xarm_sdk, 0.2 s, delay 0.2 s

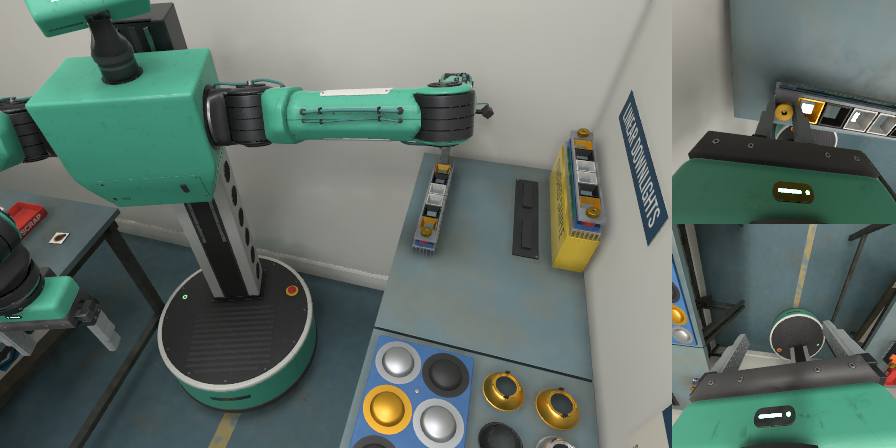R 577 39 1115, 0 0 -100, 0 -100 0, 110. L -96 727 868, 1 0 -100, 95 -32 1, 26. Base. Camera 880 430 1633, -69 -2 -72, 3 100 -6
right.set_servo_cartesian([576.6, 38.7, 1114.7, 179.9, 0.1, -0.1])
right.set_gripper_position(850)
left.set_servo_cartesian([-95.7, 726.8, 868.2, 179.6, -0.5, 71.1])
left.set_gripper_position(201)
base.move(0.0, 0.0, 0.0)

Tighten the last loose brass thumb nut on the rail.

right.set_servo_cartesian([576.7, 39.0, 1114.6, 179.8, 0.1, -0.1])
left.set_servo_cartesian([-95.4, 726.5, 868.2, 180.3, -0.2, 25.2])
left.set_gripper_position(278)
